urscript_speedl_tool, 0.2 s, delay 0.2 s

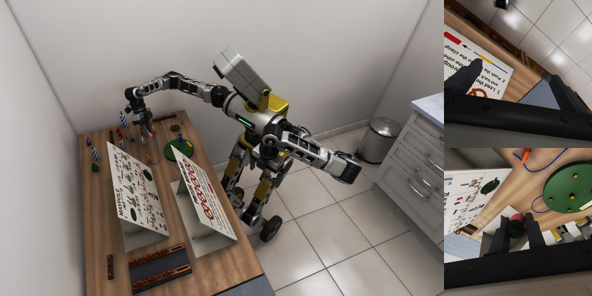R -369 942 1015, 24 90 -36, 29 29 91, 25. L 159 832 665, 0 100 0, 72 0 -69, 110. Base. Camera 1147, 0 72 70, 100 1 0

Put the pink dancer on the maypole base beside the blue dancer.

speedl(in_tool([-0.007, 0.084, 0.082, -0.18, 0.50, 0.41]), a=5) # right
rq_move(255) # right
speedl(in_tool([0.000, 0.000, 0.000, 0.00, 0.00, 0.00]), a=5) # left
rq_move(0) # left
set_base([0.000, 0.000, 0.00])
